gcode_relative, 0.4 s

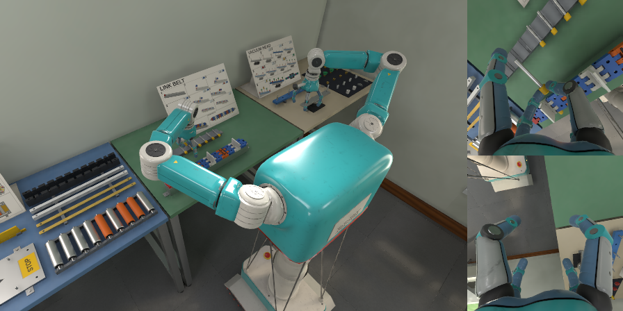R 374 -362 249, -1 -2 -100, 58 -81 1, 96, tips 0 -55 123, 55 0 123, 0 54 123, -55 0 123. L 561 195 148, 22 1 -98, 5 -100 0, 7, tips 0 10 122, 76 0 122, 0 -10 122, -76 0 121. Base. Camera -260 594 951, 55 -45 -70, -62 -79 2

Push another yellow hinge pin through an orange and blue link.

T1 G91 G1 X0.0 Y0.0 Z0.0 A0.0 B0.0 C0.0 S96.2
T2 G91 G1 X-86.9 Y-13.0 Z0.8 A0.1 B-0.3 C0.0 S0.0
T2 M100 (ring) 1.0 0.0 0.9
